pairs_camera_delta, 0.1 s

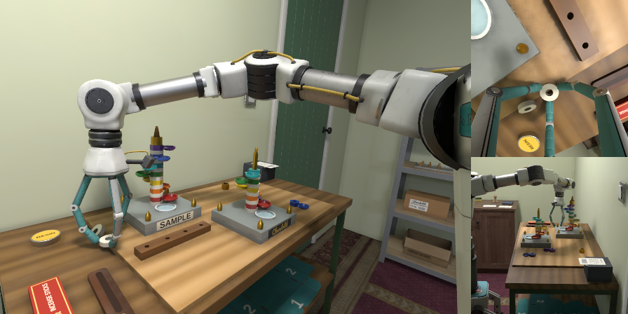R -278 175 520, -7 98 18, -25 16 -95, 32, tips 0 -22 199, 19 11 200, -20 11 200. Base. Camera 310, 7 -98 -18

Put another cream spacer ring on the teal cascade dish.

position x=+0 y=+0 z=+0 grip=-16 thumb thumb_x=+0 thumb_y=+7 thumb_z=-2 index index_x=-10 index_y=-6 index_z=-4 middle middle_x=+11 middle_y=-6 middle_z=-4 | base forward=+0 left=+0 turn_left=+0.0
